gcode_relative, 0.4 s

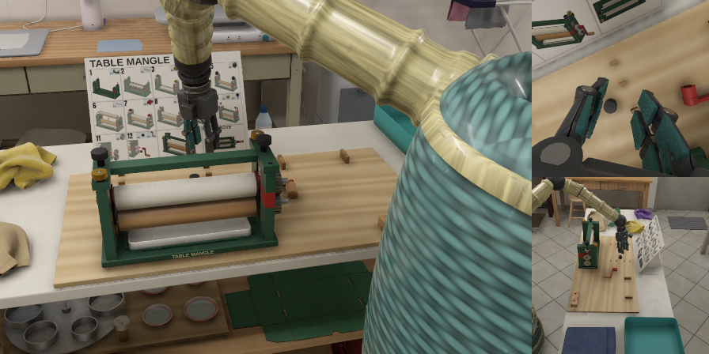R 843 -495 116, 4 -16 -99, -100 -9 -3, 42. Base. Camera 64 462 706, 46 -74 -49, -84 -54 2

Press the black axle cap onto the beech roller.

G91 G1 X9.2 Y2.2 Z-5.6 A-1.9 B1.4 C1.0 S42.2
